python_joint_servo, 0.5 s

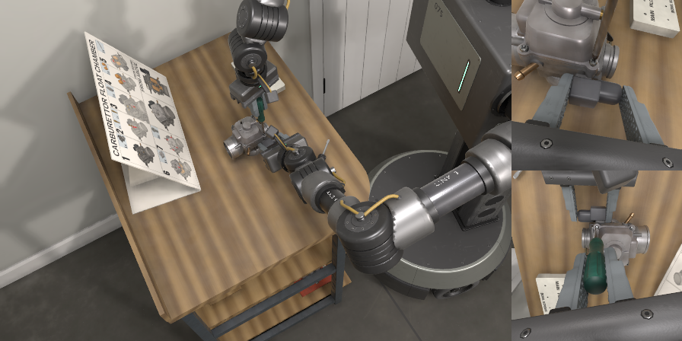R joints 124 7 -128 96 -54 30 -121, 537 -102 975, 0 0 -100, 88 48 0, 18. L joints 85 17 -118 100 -6 -10 -94, 523 -86 834, 20 -79 -58, -97 -24 0, 50. Torso joints 671. Base. Camera 623 654 1989, -3 -50 -86, -96 26 -12
right.servo_j([2.164, 0.125, -2.229, 1.677, -0.942, 0.528, -2.117])
right.gripper.move(0.018)
left.servo_j([1.491, 0.291, -2.068, 1.738, -0.098, -0.170, -1.644])
left.gripper.move(0.050)
torso.move(0.671)
base.move(0.000, 0.000, 0.000)

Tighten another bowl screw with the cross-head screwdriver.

right.servo_j([2.173, 0.125, -2.224, 1.676, -0.946, 0.539, -2.116])
right.gripper.move(0.008)
left.servo_j([1.492, 0.291, -2.068, 1.739, -0.097, -0.172, -1.646])
left.gripper.move(0.041)
